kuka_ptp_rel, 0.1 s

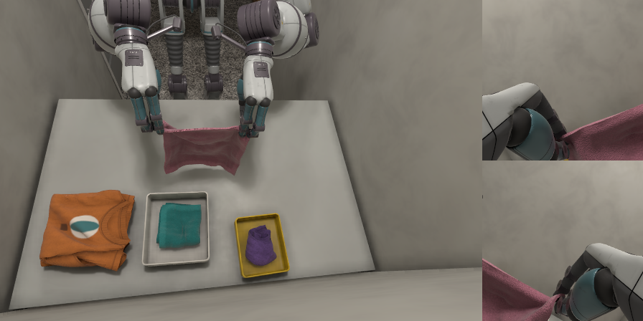R joints 30 12 -15 125 -2 -77 22, 699 -124 300, 48 6 -87, 88 -3 48, 0, tips 22 53 153, 32 68 155, 7 58 153. L joints 38 24 -30 121 3 -75 45, 713 86 282, 44 -15 -88, -90 -7 -44, 0, tips 17 -47 154, 27 -63 155, 6 -65 156. Torso joints 550. Base. Camera 1035 -42 822, -40 18 -90, 14 98 13

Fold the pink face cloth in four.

R: PTP_REL {A1 -0.30, A2 -0.09, A3 0.04, A4 -0.27, A5 -0.10, A6 0.15, A7 0.16}
R: GRIP(0.2)
L: PTP_REL {A1 0.15, A2 0.25, A3 -0.42, A4 0.41, A5 -0.87, A6 -0.18, A7 -0.50}
